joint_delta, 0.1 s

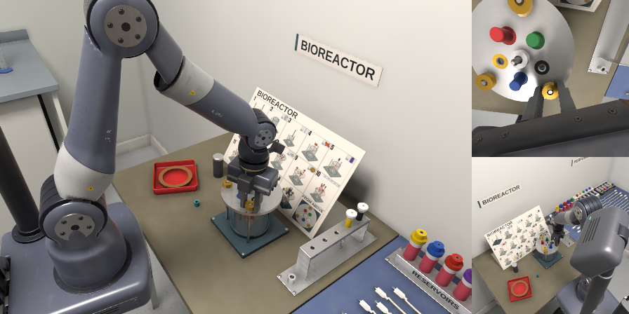R joints 3 28 103 0 49 -38, 437 -17 156, 0 0 -100, 58 -82 0, 26. Torso joints 577. Base. Camera 132 -557 772, 35 72 -60, 91 -42 2

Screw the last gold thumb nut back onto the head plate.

R501499500501501768474 B500500500
